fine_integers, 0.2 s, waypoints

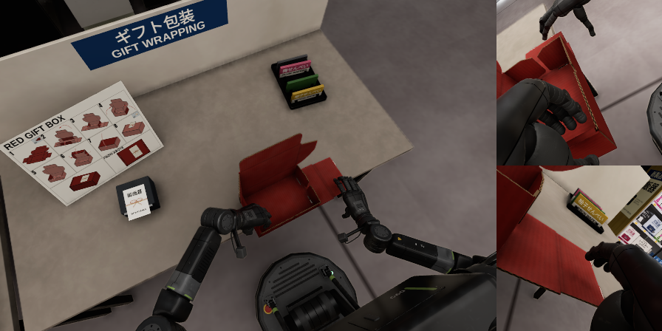R 343 -219 787, 43 -10 -90, 88 -19 44, 96, tips 15 -25 116, 21 119 117, 4 119 117, -13 119 114, -28 116 93. L 369 127 866, -14 -3 -99, -3 100 -2, 39, tips 15 -20 124, 21 -74 126, 4 -74 125, -12 -74 122, -28 -76 109. Base. Camera 233 237 1818, 34 -18 -92, -44 -90 1
34335,-21944,78676,21505,17249,3883,9600,1520,-2471,11556,2090,11859,11670,394,11916,11737,-1272,11932,11406,-2845,11628,9312,36931,12670,86602,355,-29976,355,3854,1522,-2027,12409,2097,-7379,12553,376,-7382,12543,-1243,-7437,12173,-2799,-7640,10913,0,0,0

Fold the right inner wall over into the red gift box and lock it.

31441,-21916,77883,21107,16470,4544,9600,1550,-2534,11552,2090,11855,11673,414,11884,11818,-1267,11932,11404,-2837,11646,9319,37982,10229,89716,633,-31898,-74,6075,1521,-793,12410,2098,-8520,12553,375,-8528,12544,-1243,-8579,12173,-2702,-8693,10910,-7,-4,2
